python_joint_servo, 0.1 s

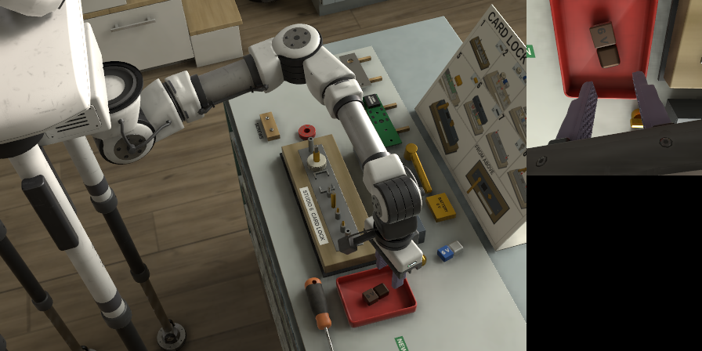R joints -12 97 95 99 84 84 -100, 655 -313 926, 0 0 -100, -25 97 0, 38. Torso joints 664. Base. Camera 374 -912 2013, 8 64 -77, 97 -24 -10
arm.servo_j([-0.213, 1.685, 1.658, 1.728, 1.472, 1.472, -1.753])
arm.gripper.move(0.038)
torso.move(0.664)
base.move(0.000, 0.000, 0.000)

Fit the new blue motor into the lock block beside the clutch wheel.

arm.servo_j([-0.223, 1.676, 1.662, 1.580, 1.467, 1.484, -1.596])
